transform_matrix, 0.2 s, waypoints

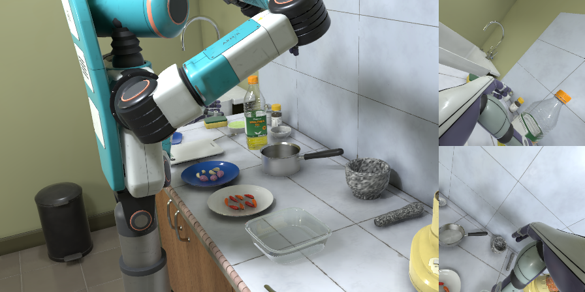R 444 79 458, 0 0 -100, 100 0 0, 93, tips 15 -10 122, 24 103 119, 6 105 123, -9 32 79, -18 32 71. L 457 583 171, 95 -29 -14, -30 -95 -4, 93, tips 15 10 122, 21 -103 119, 4 -105 123, -13 -106 119, -28 -102 98. Camera -178 -1158 756, 31 88 -37, 93 -37 -9
right matrix: 0.000 1.000 0.000 0.444 1.000 0.000 0.001 0.079 0.001 0.000 -1.000 0.458; gripper: 0.093; thumb: 0.015 -0.010 0.122; index: 0.024 0.103 0.119; middle: 0.006 0.105 0.123; ring: -0.009 0.032 0.079; little: -0.018 0.032 0.071
left matrix: 0.118 -0.300 0.947 0.457 -0.082 -0.953 -0.292 0.583 0.990 -0.043 -0.137 0.171; gripper: 0.093; thumb: 0.015 0.010 0.122; index: 0.021 -0.103 0.119; middle: 0.004 -0.105 0.123; ring: -0.013 -0.106 0.119; little: -0.028 -0.102 0.098

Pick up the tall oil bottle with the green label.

right matrix: 0.000 1.000 0.000 0.444 1.000 0.000 0.001 0.080 0.001 0.000 -1.000 0.458; middle: 0.005 0.105 0.123; ring: -0.009 0.031 0.079
left matrix: 0.100 -0.277 0.956 0.493 -0.058 -0.960 -0.273 0.577 0.993 -0.028 -0.113 0.144
